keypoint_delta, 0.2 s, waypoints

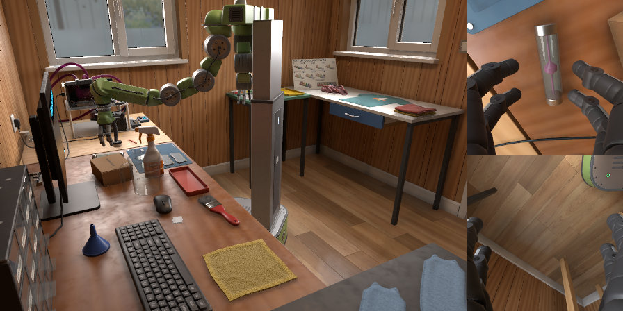R 64 482 2332, 0 100 0, -34 0 -94, 126, tips 18 -74 147, 18 74 147, -18 74 147, -18 -74 147. L -602 502 1546, 0 100 0, 4 0 -100, 56, tips 18 36 147, 18 -36 147, -18 -36 147, -18 36 147. Base. Camera 597, -1 35 94, 100 2 0

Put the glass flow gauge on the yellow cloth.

R500500500 L497522495511501497484500503t500500500i500500500m500500500r500500500 B500500500
